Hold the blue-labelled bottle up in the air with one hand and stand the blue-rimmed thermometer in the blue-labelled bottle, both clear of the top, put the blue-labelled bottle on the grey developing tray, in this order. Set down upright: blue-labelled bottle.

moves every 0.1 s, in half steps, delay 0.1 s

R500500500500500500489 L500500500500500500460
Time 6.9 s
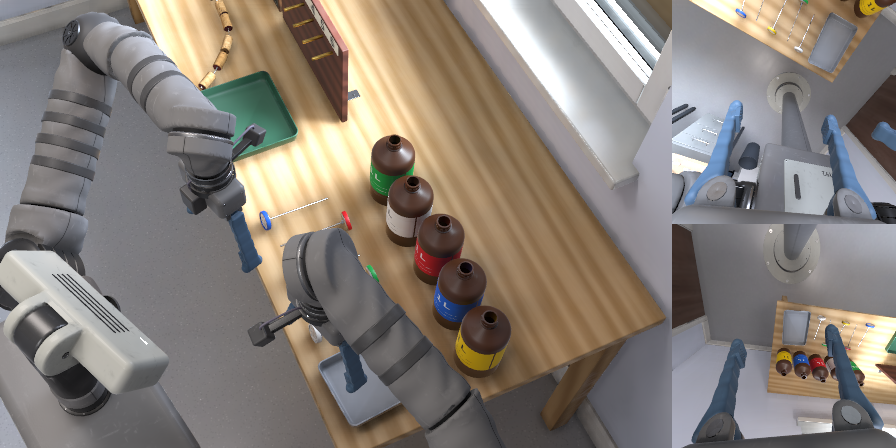C559 R494793368500600500433500575124e543757307 L454790413500600500567500425124e405750476

R504502502500502502500 L500508506500500500460
R508508507502508502500 L499518514500502498460
R517516515504516506500 L498538530502502496460
R528526526505526510500 L497556544504504494477
R538536535507534515500 L498572556504506494500
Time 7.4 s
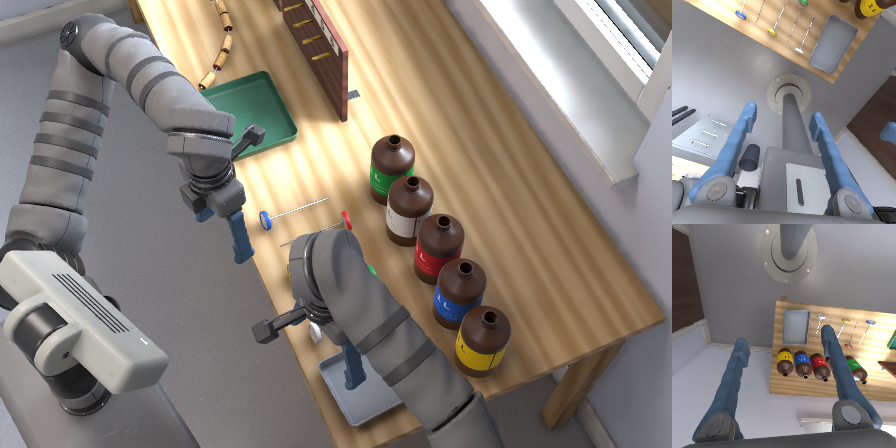C559 R496795369497600502439497579113e544760306 L454794417502600501566499425080e401753478

R545542541509540517500 L497580562504506494500
R549546544509544517500 L497582564505506492500
R551546546509546517500 L495582564507506492500
R553548546509548517500 L495582564507506492500
R553548546509548517500e511574489 L495582566507506492500
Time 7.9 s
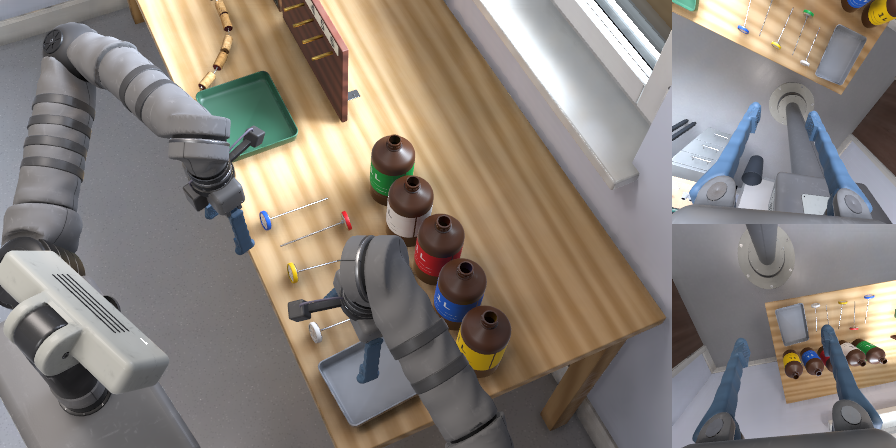C559 R505804378487599509465487593113e548772303 L453810429506600504562499422072e390764482

R553548546509548517500 L495582566505506492500
R551548548511548517500 L495582564505506492500
R551548548511548517500 L497582564505506492500
R553548548511548517500 L497584564507504492500
R553546546511546519500 L495584564507506492500
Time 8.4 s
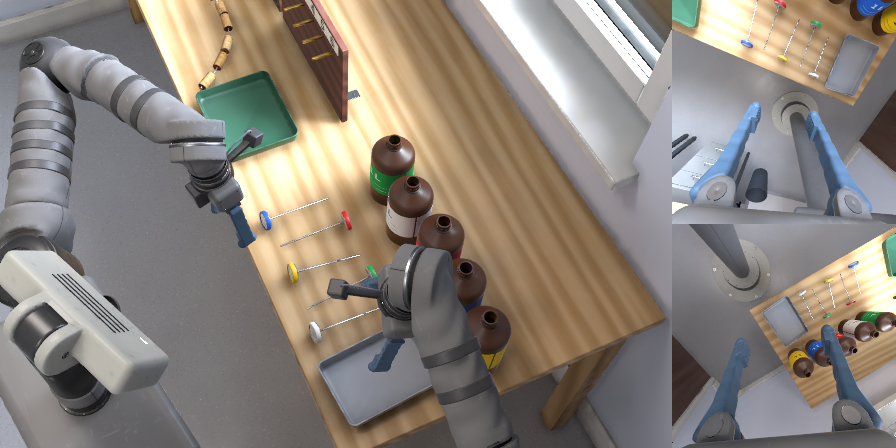C559 R515813387480596521499479598113e549786301 L453827442511599506559498420072e377774484

R555548546509546519500 L495584566507506492500
R553546546509546519500 L495582566507506492500
R553548548509548517500 L497582566507506490500
R553548548511548517500 L495582564507506490500
R555548548511548517500e490568497 L495582564
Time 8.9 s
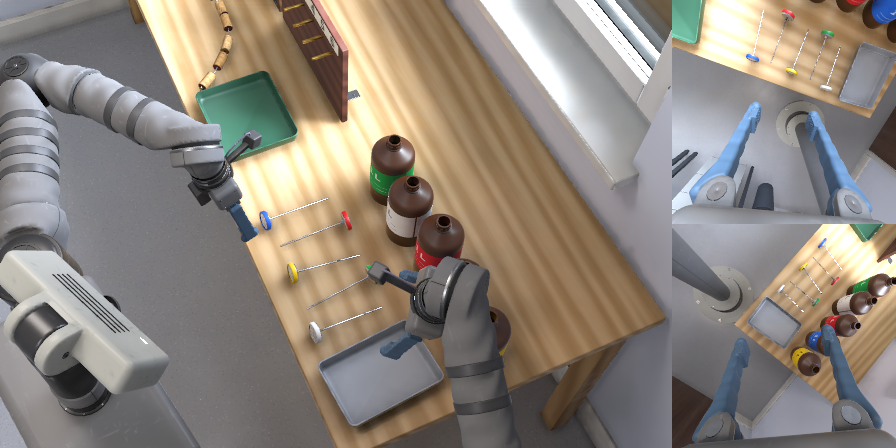C559 R524821396477592532529475593113e548795300 L452841454516598509556499417072e367781483

R555548546511548517500e488568499 L495582564507504492500
R555546548509548517500 L497582564507504492500
R555546546509548517500 L495582564507506490500
R555546546509548517500 L495582564505506492500
R555548546511548517500 L495582566505506492500
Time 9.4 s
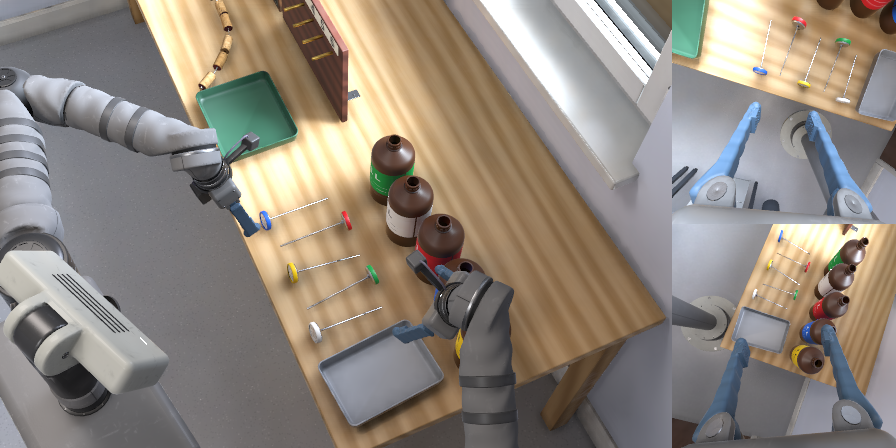C559 R535830405478587545560476576113e546808300 L451858466521597512553499415072e358787481

R553548548511546517500 L495582564505506492500
R555548546511548517500 L495582566507506490500
R555546546511548517500 L495582566507506490500
R555548546509548517500e477558516 L497584564507506492500
R555548546509548517500 L500586560507506492500
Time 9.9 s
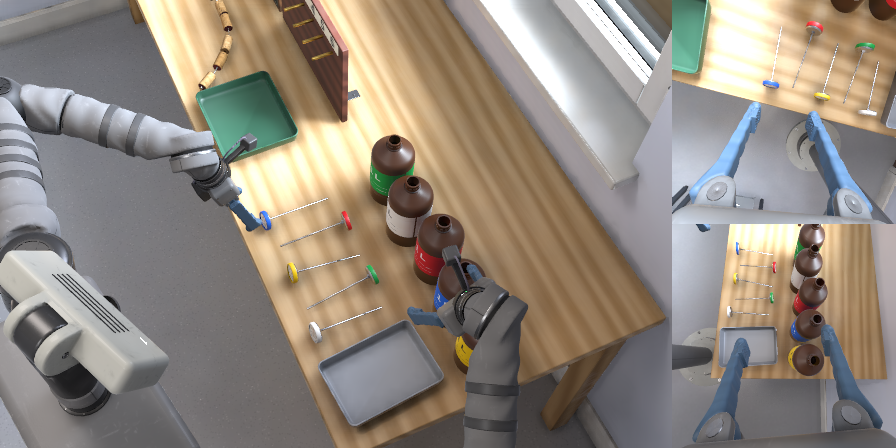C559 R546840415484581556583480552113e543818302 L450874479527595514549499413072e353791479

R555548546509548517500 L508588553507506492500
R553548546511548517500 L515590541507506490500
R547552546511548517500 L522582530
R539556545511548517500 L523570520505504492500
R527560542511546517500 L517548511
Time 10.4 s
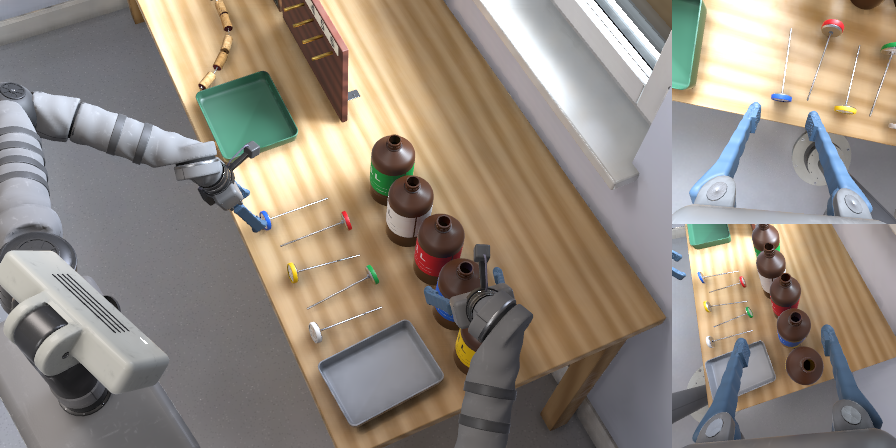C559 R556849424494576565597490521113e538828306 L452891488532593517546500411072e355795479

R517560539509544517500
R508554533507536513500
R504542524505528510500
R501528514504518506500
R501514508
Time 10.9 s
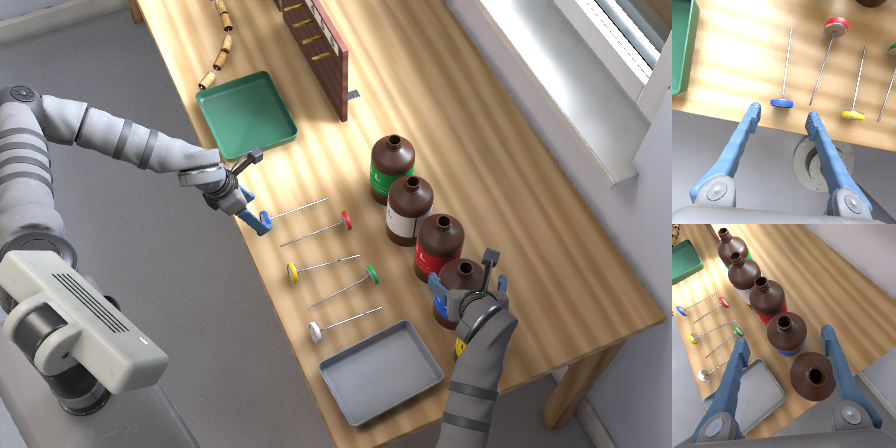C559 R559860431503573569600499496113e532838310 L454896489534593517545500411072e358798480

R500506504502504500500
hold
R500500500
hold
hold
R500508504 L502506502
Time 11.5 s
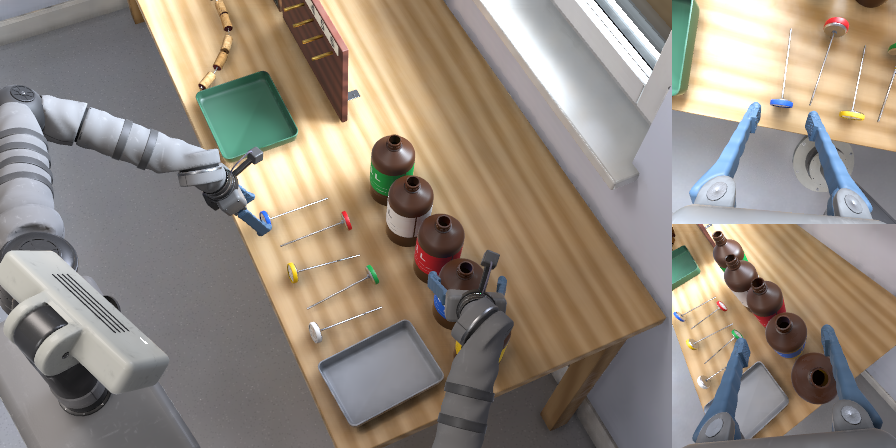C559 R559861431505572569600500493113e530840310 L454896489534593517545500411072e358798480

R501518510e489510511 L506516504500498500500
R503536520 L509532509
R504552530 L515546513500496500500
R505564536 L517552515500496500500e536518507
R505570540500502500500e488506529 L515548513e536516507
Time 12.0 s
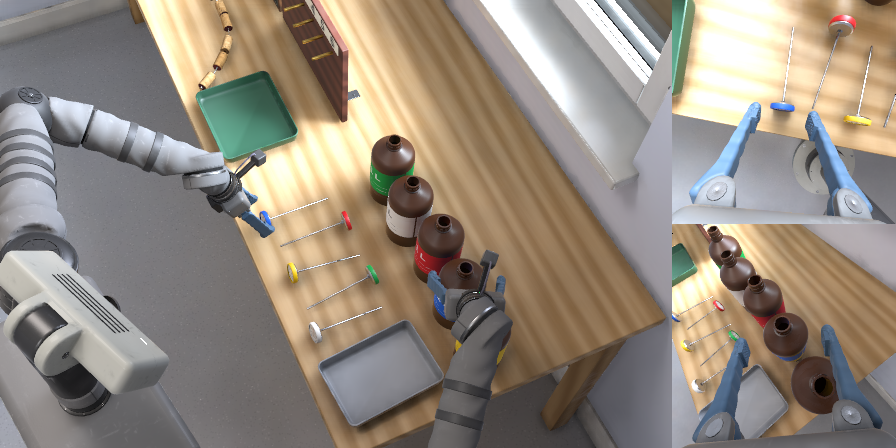C559 R559866435505572569600500493113e529841313 L456900490533593518546500411072e360799480

R505566536 L513540511500498500500
R504556530 L512532507
R502544524 L508524505
R501536520
R501526514
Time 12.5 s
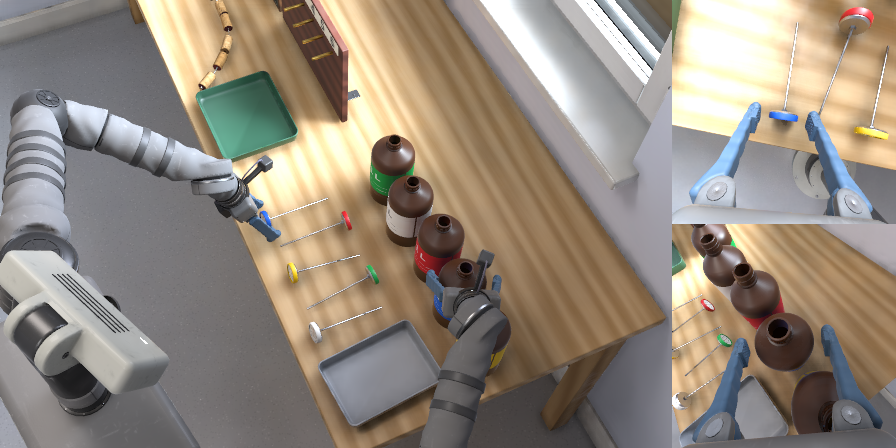C559 R560878442505572569600500492113e525843319 L458908492533593518547500412072e366803481

hold
hold
R500502500500500500460 L502500500500500500460
R500500500500500500460 L502500500500500500460
R500500500500500500460 L500500500500500500460
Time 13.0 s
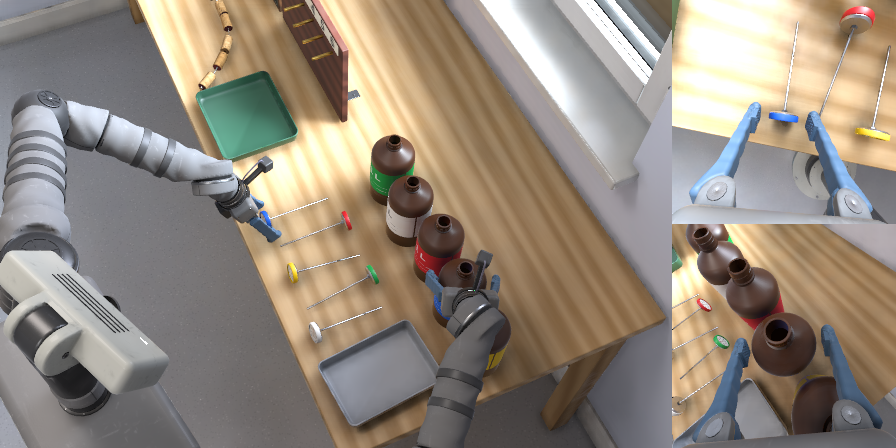C559 R560880442505572569600500492113e525843320 L458908492533593518548500412072e366803481

R500500500500500500460
R500500500500500500460 L500500500500500500460
R500500500500500500490 L500500500500500500460
R500500500500500500490 L500500500500500500490
R500500500500500500490 L500500500500500500490
L500500500500500500490
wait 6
R498488498 L500484500
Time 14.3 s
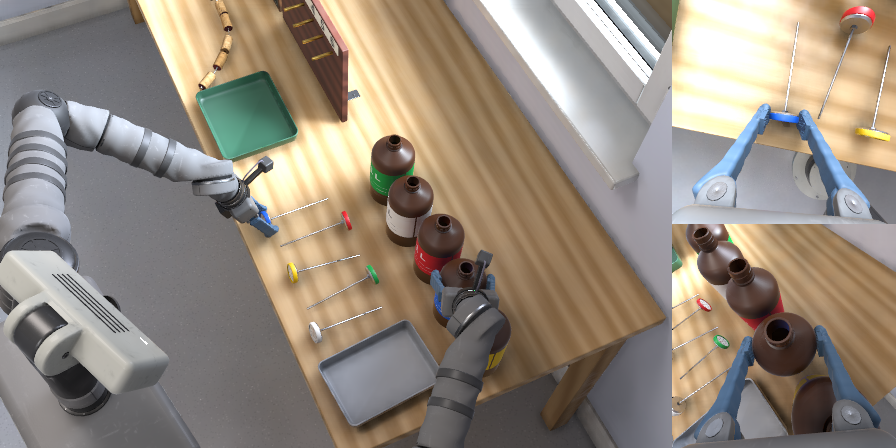C559 R560880442505572569600500492092e525843320 L458908492533593518548500412043e366803481

R496472498 L500464500
R492452497 L504434498498498500500
R486438497 L509410493492494501500
R473434492 L521396483481488507500
R459434487 L534390472471480510500
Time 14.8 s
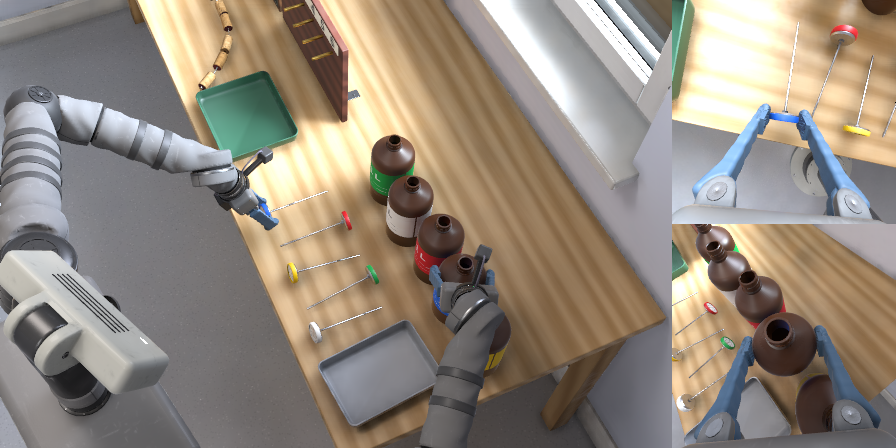C559 R558872442506572569600500492092e527841319 L459896492532593516550498413043e363798481

R441440482e520486469 L545394463463474513500
R427446479e521486465 L549396455459472515500
R420452474500498500500 L551398456457470517500
R414456474500494502500 L551398454457470517500
R412462474500490500500 L553398456457470517500
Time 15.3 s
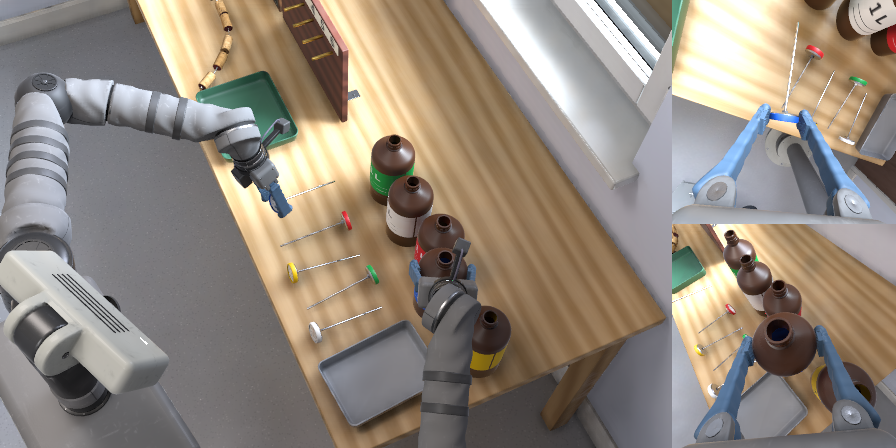C559 R546862438506572569600499492092e530839314 L467878485523597498564483425043e370794483

R410466475500486502500 L551398456457470517500
R408472475500480500500 L553396456457470515500
R406478475500474502500 L553396456457470515500
R404482475500470502500 L553396456457470515500
R406484475500470502500 L553398458457472515500
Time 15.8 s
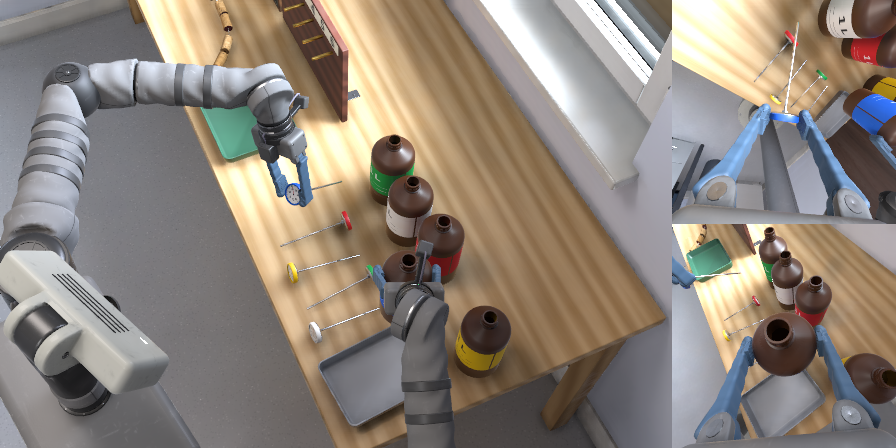C559 R528856433498572570600500503092e531839309 L478858477516595474580472447043e383789485

R419486480500474500500 L553398458457472515500
R437490485498480500500 L553398458457470515500
R463494491500486500500 L553396458459470515500
L553396458459470515500
R494498498 L553396458459470515500
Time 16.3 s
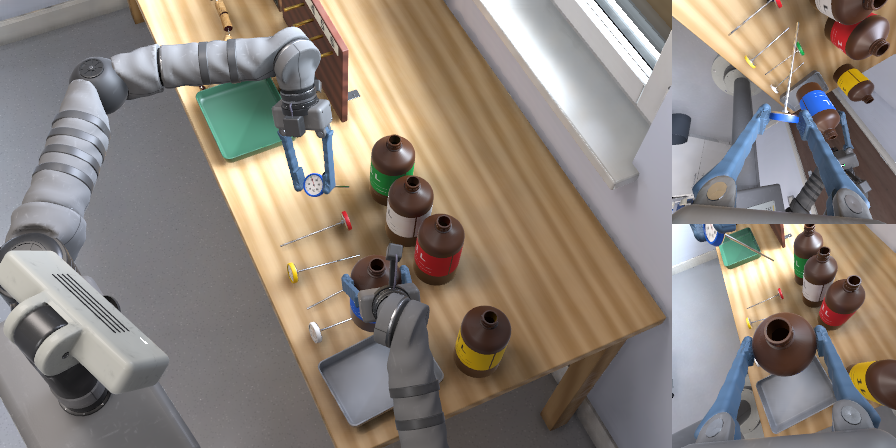C559 R515854429488572568598500518092e532838308 L488838469515586451591469473043e396785485

L553396458457470513500e549480492
L553398458457470515500
L553396460457470513500
L555396460457470515500
L555396460459470515500
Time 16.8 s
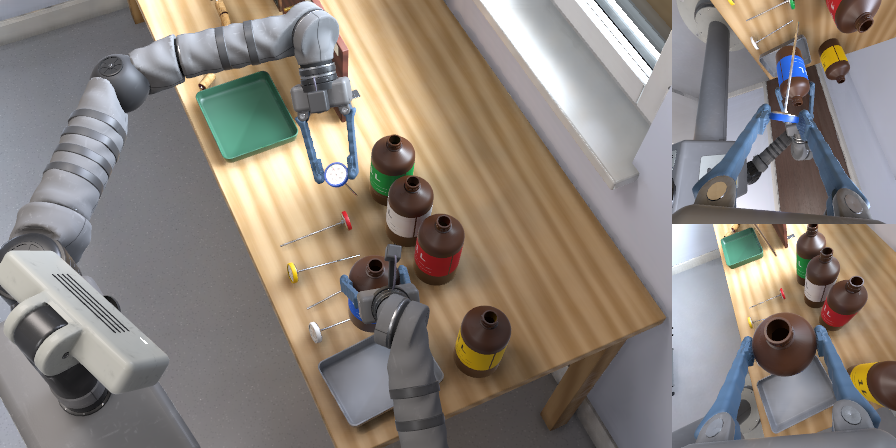C559 R515854429487572568598500519092e532838307 L499817460519570431597475501043e406781483

L553400458457470515500
L551404454457470515500
L546420443457468513500
L541436429457468513500
L534460416459470513500
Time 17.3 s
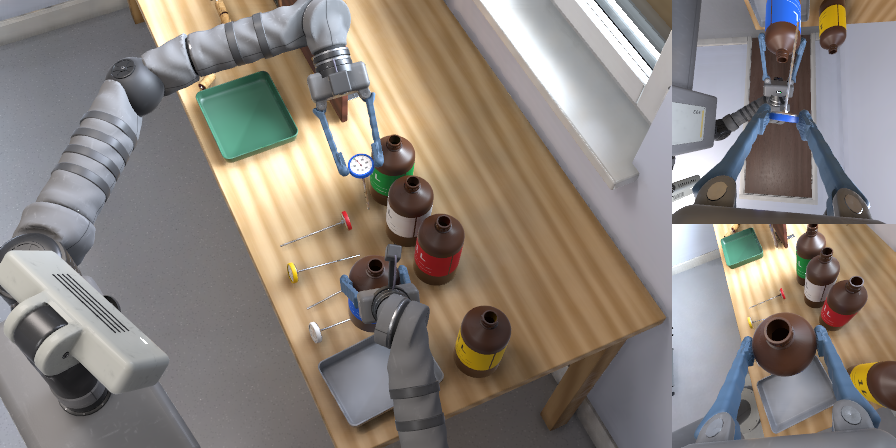C559 R515854429487572568598500519092e532838307 L509799451528551419596489526043e412781481

L527476410461472513500
L520488421467478510500
L512494439475484508500
L507498464
hold
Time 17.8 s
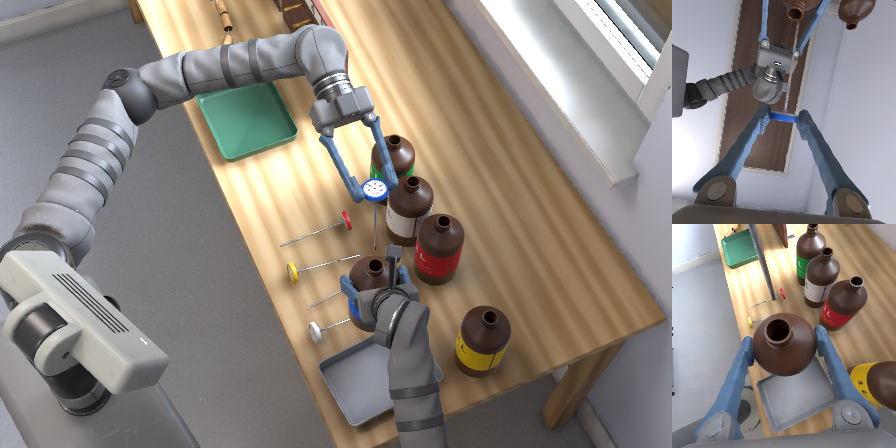C559 R515854429487572569598500519092e532838307 L514794436539535415591504542043e408790482

L500502494498498500500
L500500498
L500500500
hold
L500502498
L499510492502500500500
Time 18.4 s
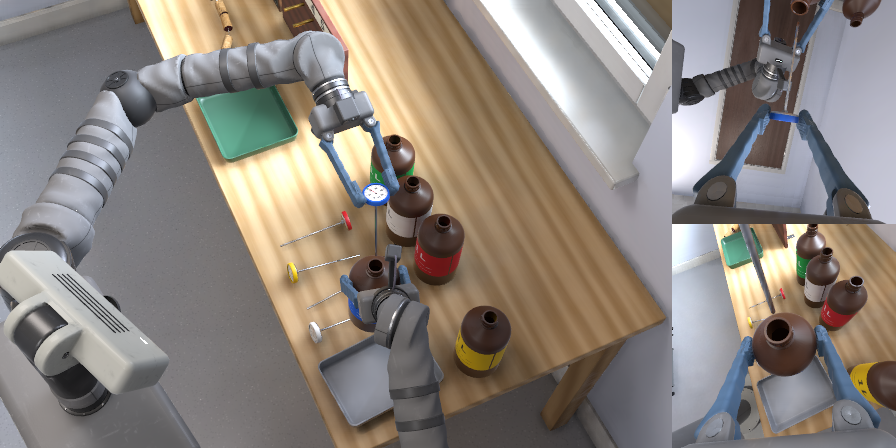C559 R515854429487572568598500519092e532838307 L514794435540533415590505544043e407791483

L497522484506500498500
L499536482
L499546484
L501556488502500500500
L501566490e494522500
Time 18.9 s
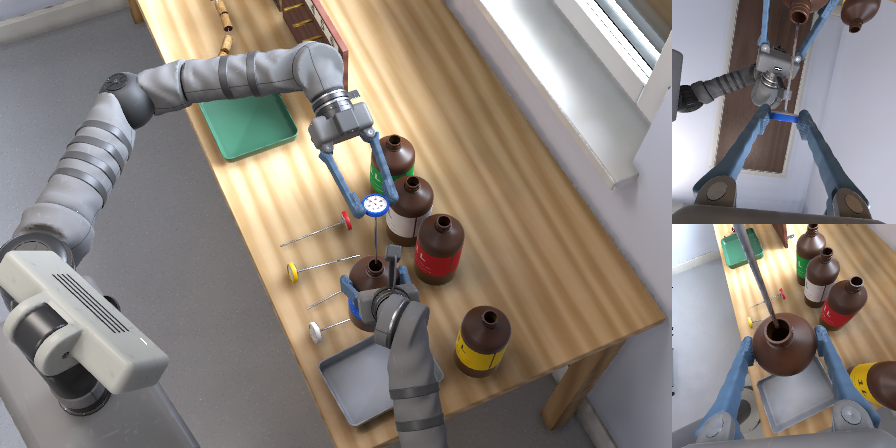C559 R515854429487572568598500519092e532838307 L514800432540535415590503544043e407793483

L503582488
L503600486
L505608482506500500500
L506612478512498503500
L505604480518498503500
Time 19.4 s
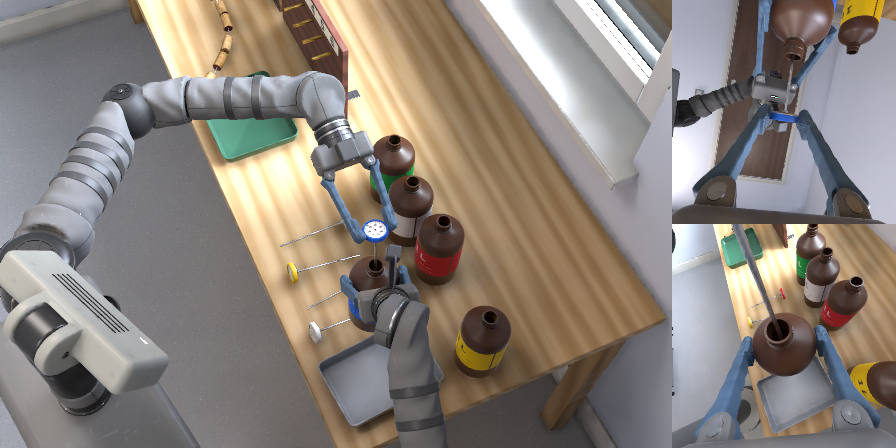C559 R515854429487572568598500519092e532838307 L515817430540537416590503544043e406799482

L503594482520500503500
L501576488518500503500
L501558492514500503500
L500542496
L502532498
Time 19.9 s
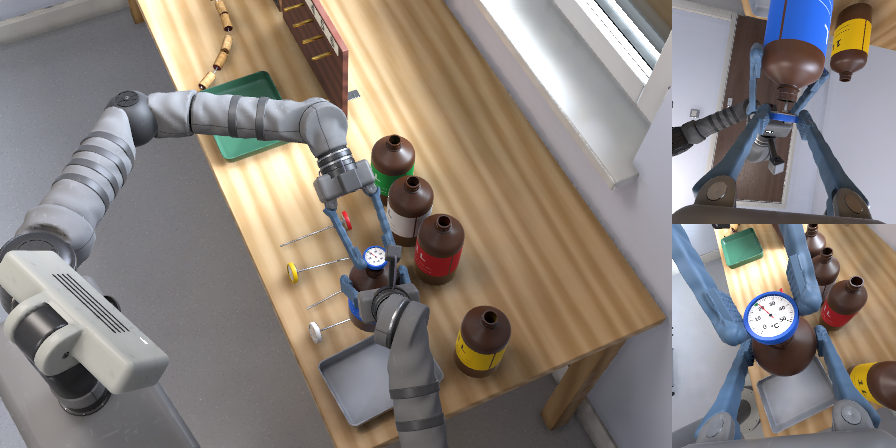C559 R515854429487572568598500519092e532838307 L516834427539547421590500544043e406803481

L502522500502500500500
L500512500502500500500
L500504500
hold
hold
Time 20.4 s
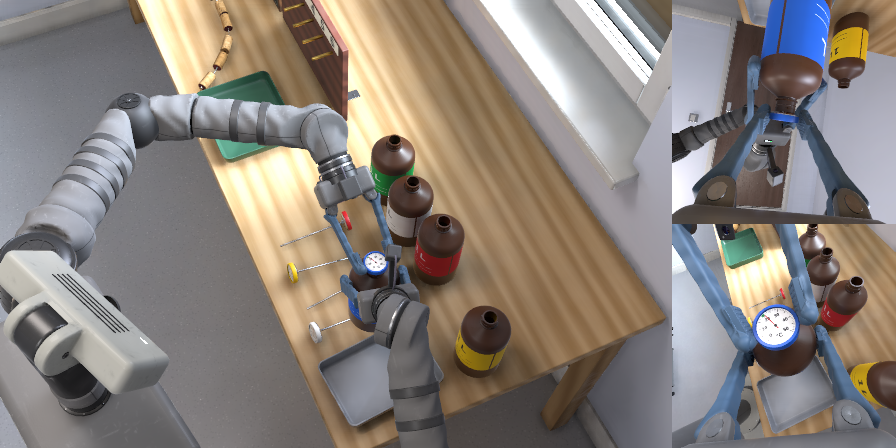C559 R515854429487572568598500519092e532838307 L516837426539548422590499544043e407804481

L500500500500500500529
hold
hold
hold
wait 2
L500498502
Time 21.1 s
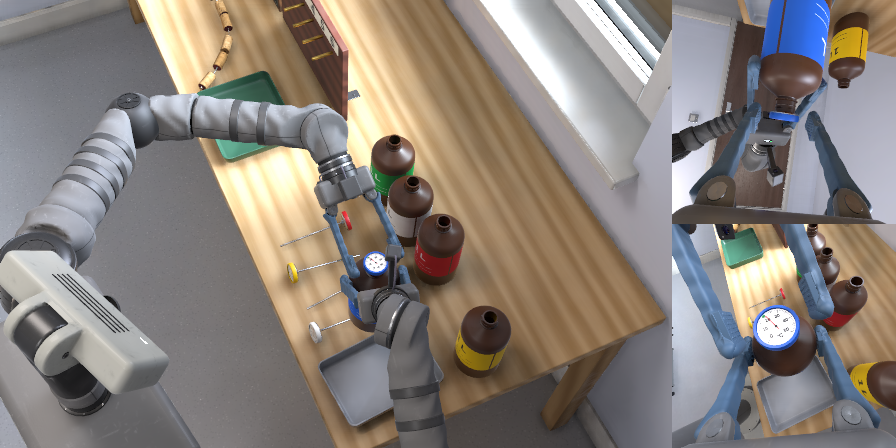C559 R515854429487572568598500519092e532838307 L516837426539548422590499544072e407804481

L495496512
L488492523
L479486545
R500500498 L469482564
R501502488e497506492 L462478579e463476511
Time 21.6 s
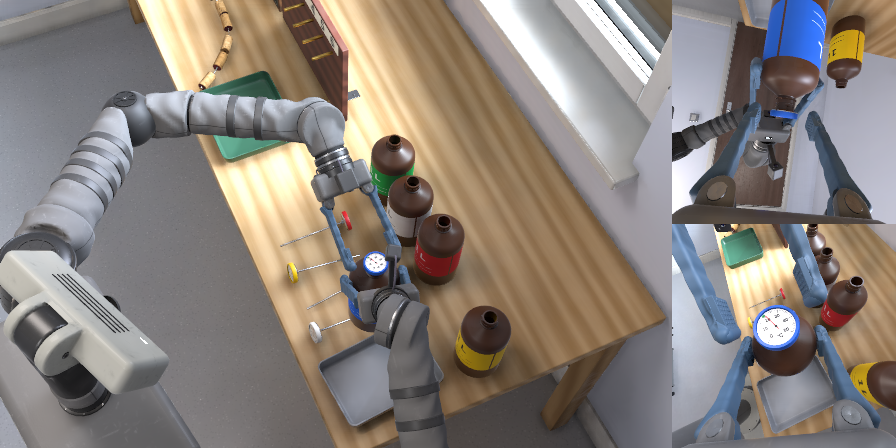C559 R515854429487572568598500519092e532838307 L514836431539548422590499544072e405804481

R502506474 L457476589
R506512448 L455474589
R507518428 L458474585
R510520413500500502500 L465478570
R511524405 L474484552
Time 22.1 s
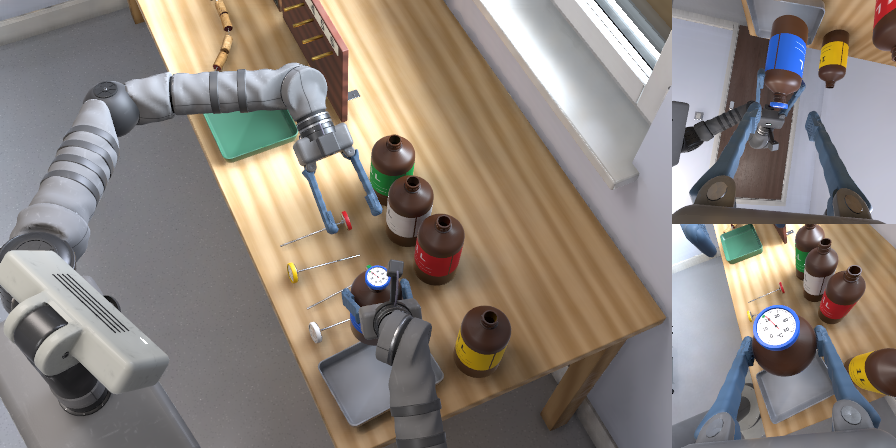C559 R516856421487572569598500519092e532840301 L505831447539548422590499545072e398799483

R511530407 L486490531
R508536412 L493496516
R507548428
R506556444
R505556460498500502500
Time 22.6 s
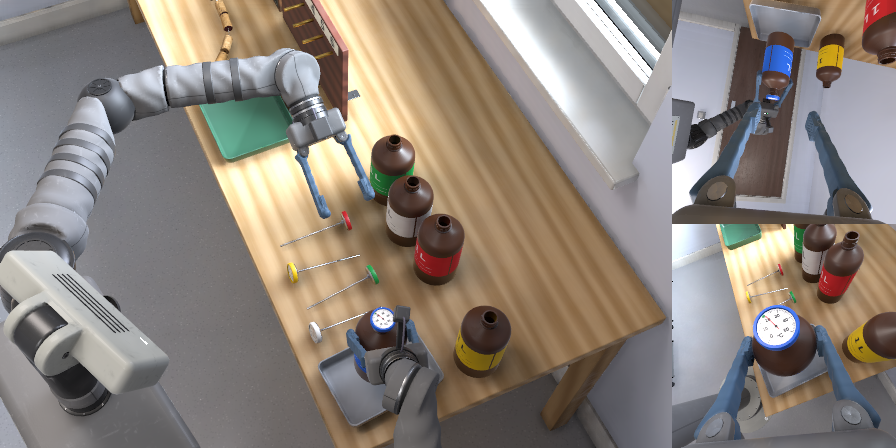C559 R518863404487571569598500519092e530841281 L503829453539548422590499544072e396798484

R504548472
R501532484
R501516492
hold
hold
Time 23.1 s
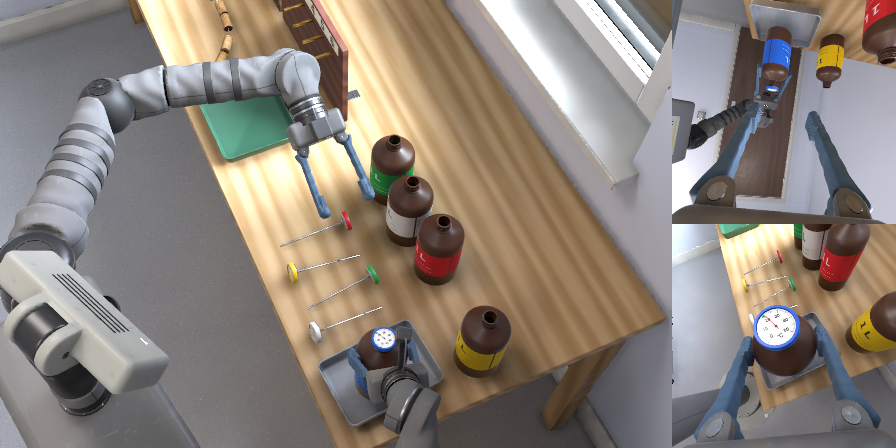C559 R518870400486572568598501519092e526843274 L503829453539548422590499544072e396798484

hold
R503502512
R504506524
R508516533e494518532
R508528533502500498500
R506538523
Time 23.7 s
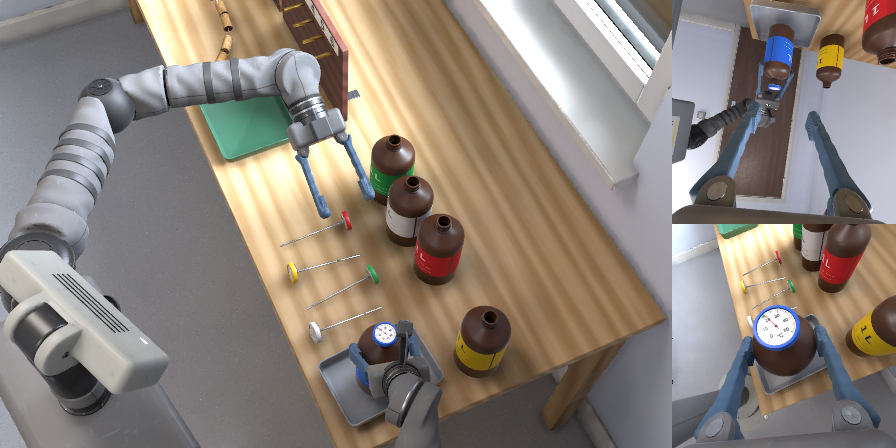C559 R519872404486572568598501519092e526844278 L503830453539548422590499544072e396798484

R503540512
R500536504
R500528500
R500518500
hold
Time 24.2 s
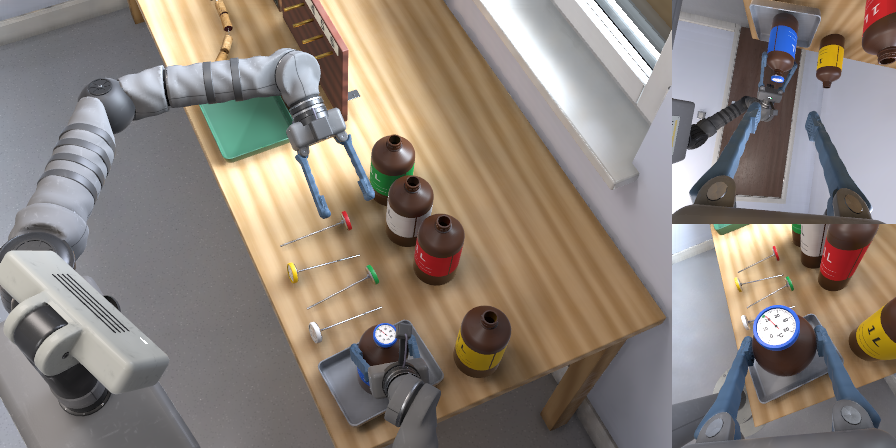C559 R520879406486571569598501519092e523848279 L503829453539548422590499544072e396798484

hold
hold
hold
R500500500500500500526
hold
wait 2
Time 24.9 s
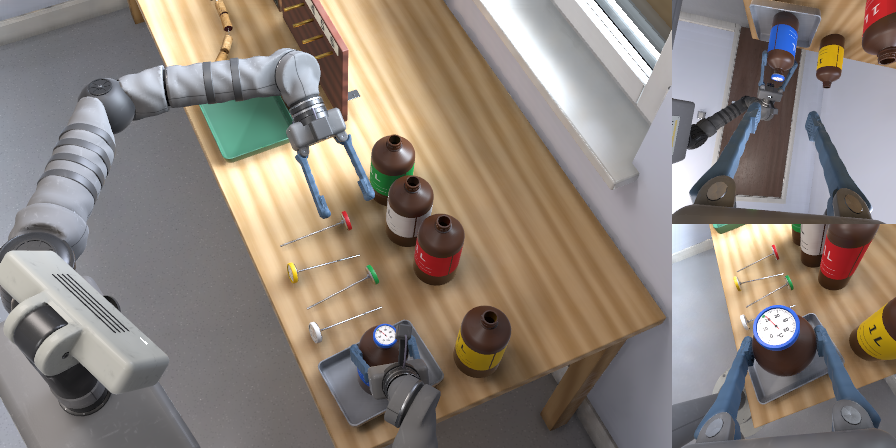C559 R520879406486571569598500519098e523848279 L503829453539548422590499544072e396798484

hold
hold
R500498494
R503490484
R506476466
R510460447
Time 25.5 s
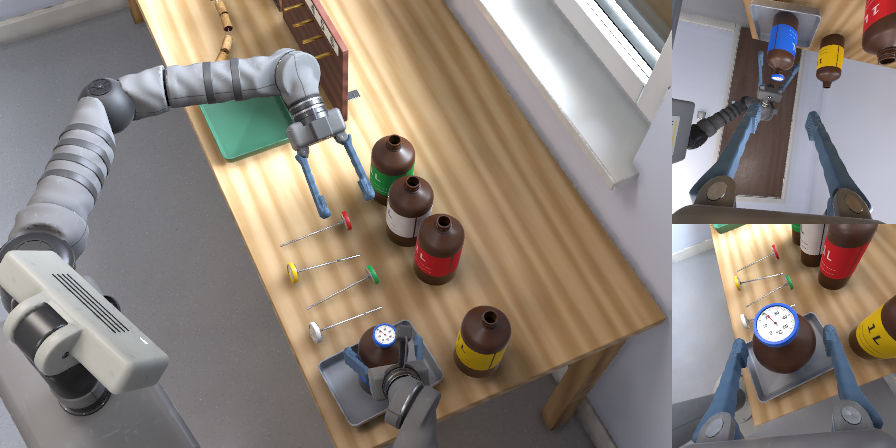C559 R520879404487571569598500519119e523847278 L503829453539548422590499544072e396798484

R513446429
R516438415
R517434411
R515434411
R514442423
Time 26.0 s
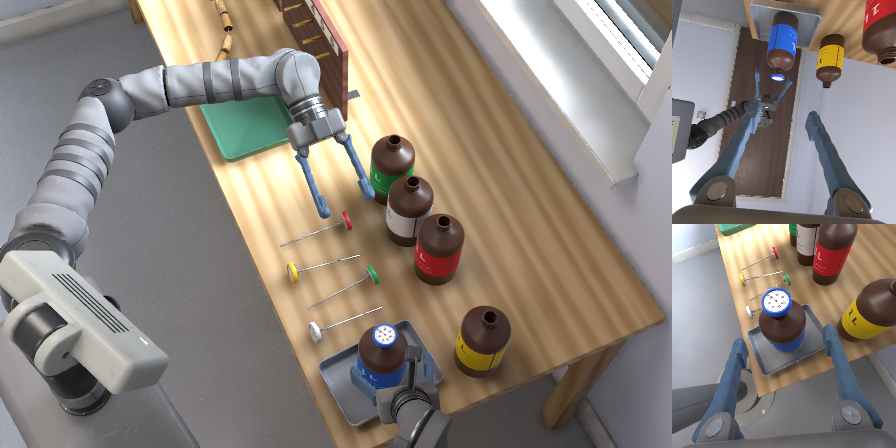C559 R523868390487571569598500518119e525840265 L503829453539548422590499544072e396798484

R510454439
R507470460
hold
R501494492
hold
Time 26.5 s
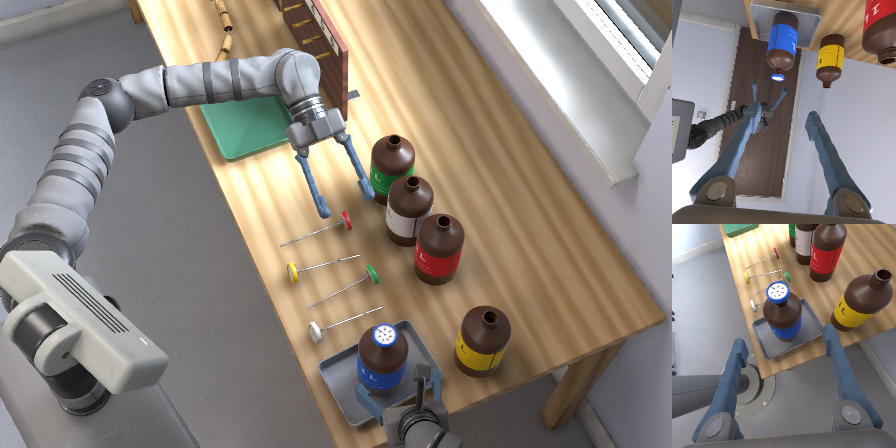C559 R525860380487571569598500519119e526831254 L503830453539548422590499544072e396798484

hold
hold
hold
hold
hold
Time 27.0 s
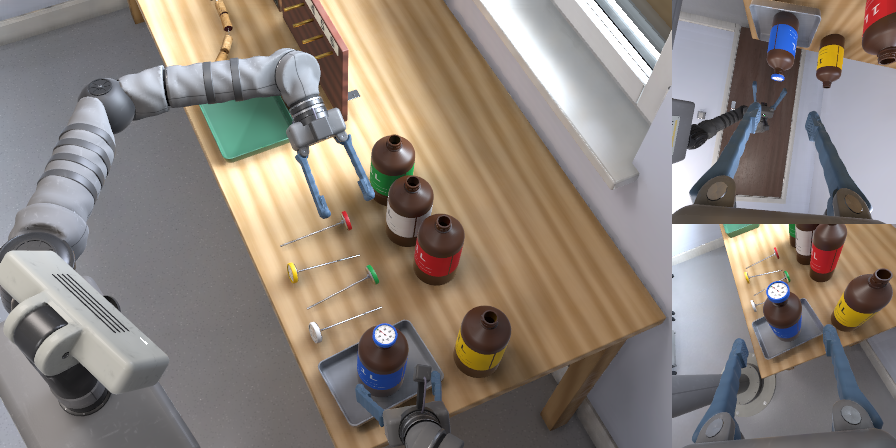C559 R525860380486571569598500519119e526831253 L503829453539548422590499544072e396798484

hold
hold
hold
hold
hold
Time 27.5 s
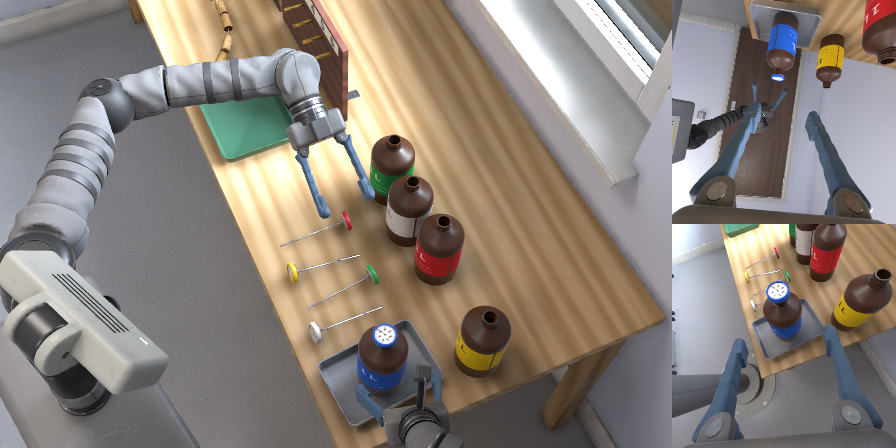C559 R525860380486571569598500519119e526831253 L503829453539548422590499544072e396798484

done
